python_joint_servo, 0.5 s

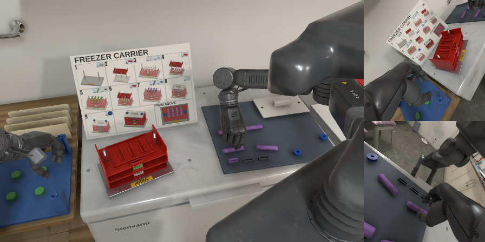R joints 76 43 -92 76 112 -99 -127, 410 -261 53, 0 0 -100, -94 35 0, 14, tips 15 26 124, 16 67 125, 7 43 75, -9 40 66, -22 39 60. L joints 99 62 -102 93 107 -51 -22, 515 282 192, 0 0 -100, -68 73 0, 31, tips 15 -24 124, 23 -70 125, 6 -70 125, -10 -40 66, -21 -39 60. Torso joints 355. Base. Camera -43 246 782, 61 -39 -69, -54 -84 0
right.servo_j([1.331, 0.750, -1.605, 1.328, 1.959, -1.723, -2.216])
right.gripper.move(0.014)
right.move_thumb(0.015, 0.026, 0.124)
right.move_index(0.016, 0.067, 0.125)
right.move_middle(0.007, 0.043, 0.075)
right.move_ring(-0.009, 0.040, 0.066)
right.move_little(-0.022, 0.039, 0.060)
left.servo_j([1.732, 1.084, -1.774, 1.624, 1.864, -0.882, -0.376])
left.gripper.move(0.031)
left.move_thumb(0.015, -0.024, 0.124)
left.move_index(0.023, -0.070, 0.125)
left.move_middle(0.006, -0.070, 0.125)
left.move_ring(-0.010, -0.040, 0.066)
left.move_little(-0.021, -0.039, 0.060)
torso.move(0.355)
base.move(0.000, 0.000, 0.000)

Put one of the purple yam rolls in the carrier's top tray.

right.servo_j([1.281, 0.723, -1.611, 1.280, 1.926, -1.691, -2.258])
right.move_index(0.015, 0.067, 0.125)
right.move_little(-0.021, 0.039, 0.060)
